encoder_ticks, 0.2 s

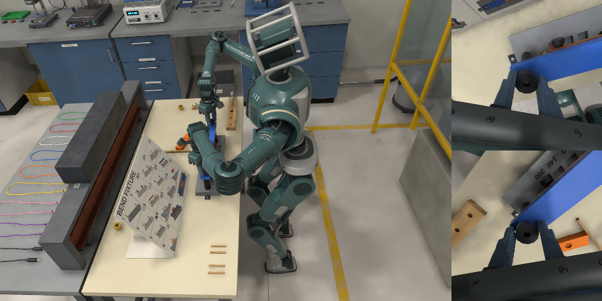R joints 109 36 -106 125 -80 78 -64, 341 -104 136, 0 -1 -100, 50 87 -1, 34. L joints 109 62 -108 131 -83 84 37, 340 227 136, 0 1 -100, -51 -86 0, 30. Torso joints 401. Base. Camera 111 1160 1099, 10 -73 -67, -99 -6 -9
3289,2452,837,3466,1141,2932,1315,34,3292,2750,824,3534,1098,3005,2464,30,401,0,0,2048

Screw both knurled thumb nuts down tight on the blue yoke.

3289,2453,838,3466,1141,2932,1315,0,3291,2749,823,3534,1097,3004,2465,0,401,0,0,2048
